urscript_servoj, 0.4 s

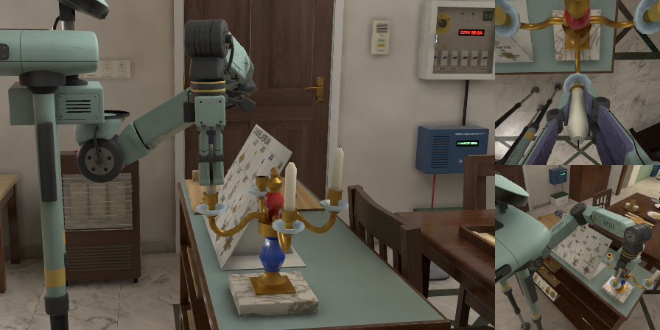R joints 12 119 71 96 60 104 -109, 399 -422 258, 3 -1 -100, -13 -99 0, 17. Torso joints 617. Base. Camera 151 -1523 515, 27 94 -21, 96 -27 2
servoj([0.2167, 2.0812, 1.2408, 1.6668, 1.0449, 1.8167, -1.8971])
rq_move(220)
set_torso([0.617])
set_base([0.000, 0.000, 0.0000])

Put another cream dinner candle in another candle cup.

servoj([0.2123, 2.0710, 1.2502, 1.6862, 1.0530, 1.8015, -1.9025])
rq_move(232)
set_base([0.000, 0.000, -0.0003])
